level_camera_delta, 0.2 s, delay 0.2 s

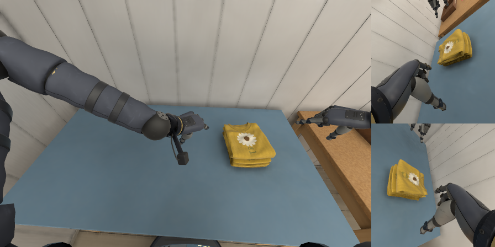R 486 407 334, -5 94 33, -85 -21 48, 72, tips 15 -12 123, 16 106 123, 7 43 74, -10 40 66, -21 39 60. L 34 428 327, 6 94 32, -86 21 -46, 72, tips 15 13 123, 15 -106 124, 6 -44 74, -10 -40 66, -21 -40 59. Base. Head 0 48. Camera 630, 0 74 67, 100 0 0

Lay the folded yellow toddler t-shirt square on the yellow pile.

done
